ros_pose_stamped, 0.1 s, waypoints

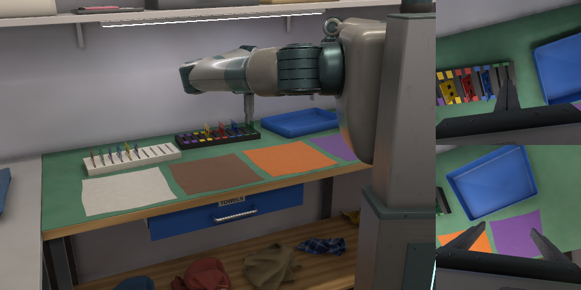R 669 28 160, 0 0 -100, 0 -100 0, 128. L 696 339 63, 0 0 -100, 34 -94 0, 1. Base. Camera -877 389 534, 94 5 -34, 4 -100 -4
right_pose: {position: {x: 0.6685, y: 0.0285, z: 0.1595}, orientation: {x: 1.000, y: 0.000, z: -0.001, w: 0.001}}
right_gripper: {position: 0.1280}
left_pose: {position: {x: 0.6956, y: 0.3390, z: 0.0633}, orientation: {x: -0.985, y: -0.174, z: -0.001, w: 0.001}}
left_gripper: {position: 0.0005}
base: {forward: 0.0000, left: 0.0000, turn_left: 0.000}

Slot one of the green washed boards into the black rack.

right_pose: {position: {x: 0.6685, y: 0.0285, z: 0.1596}, orientation: {x: 1.000, y: 0.000, z: -0.001, w: 0.000}}
left_pose: {position: {x: 0.6951, y: 0.3389, z: 0.0629}, orientation: {x: -0.983, y: -0.181, z: -0.003, w: 0.000}}
left_gripper: {position: 0.0195}
